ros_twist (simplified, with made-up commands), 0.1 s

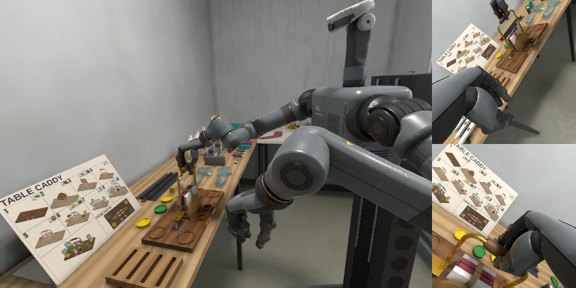R 640 -81 228, 25 -8 -97, 92 -28 26, 16, tips 17 28 124, 25 61 125, 6 61 125, -14 61 121. L 439 350 230, -1 0 -100, -71 70 1, 21, tips 16 -28 123, 25 -65 125, 6 -66 124, -13 -40 67. Base. Camera 492 734 545, 2 -96 -27, -100 -1 -6

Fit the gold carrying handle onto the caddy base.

right_twist: {linear: {x: -0.005, y: 0.002, z: -0.010}, angular: {x: 0.00, y: 0.00, z: 0.00}}
right_gripper: {position: 0.001}
right_thumb: {thumb_x: 0.000, thumb_y: 0.000, thumb_z: 0.000}
right_index: {index_x: 0.000, index_y: 0.000, index_z: 0.000}
right_middle: {middle_x: 0.000, middle_y: 0.000, middle_z: 0.000}
right_ring: {ring_x: 0.000, ring_y: 0.000, ring_z: 0.000}
left_twist: {linear: {x: 0.000, y: 0.000, z: 0.000}, angular: {x: 0.00, y: 0.00, z: 0.00}}
left_gripper: {position: 0.021}
left_thumb: {thumb_x: 0.000, thumb_y: 0.000, thumb_z: 0.000}
left_index: {index_x: 0.000, index_y: 0.000, index_z: 0.000}
left_middle: {middle_x: 0.000, middle_y: 0.000, middle_z: 0.000}
left_ring: {ring_x: 0.000, ring_y: 0.000, ring_z: 0.000}
cmd_vel: {linear: {x: 0.000, y: 0.000}, angular: {z: 0.00}}
